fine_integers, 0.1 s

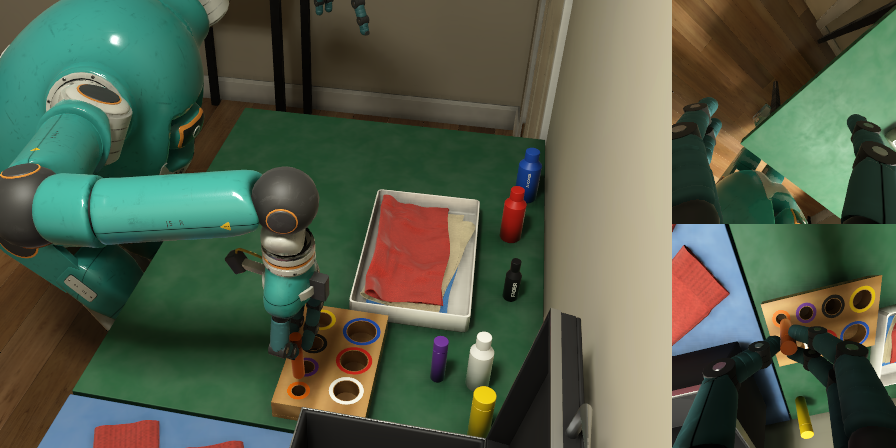R 485 -505 122, -1 7 -100, 17 98 7, 4, tips 0 -10 145, 12 13 146, -12 9 146. L 381 307 203, 8 0 -100, 71 -71 6, 126, tips 0 75 145, 12 -74 146, -12 -74 146. Base. Camera 677 -1164 847, -16 77 -62, 98 21 0
48469,-50510,12241,-2699,-31161,-1105,369,0,-1010,14481,1152,1255,14602,-1151,883,14591,38126,30655,20266,28687,11897,1200,12610,0,7483,14525,1152,-7365,14648,-1151,-7373,14639,0,0,0

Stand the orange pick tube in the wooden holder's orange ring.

48486,-50540,11116,-2709,-31172,-1061,33,0,-480,14282,1152,737,14398,-1152,637,14488,38136,30654,20260,28689,11896,1196,12610,0,7538,14596,1152,-7395,14636,-1152,-7413,14640,-3,-2,0
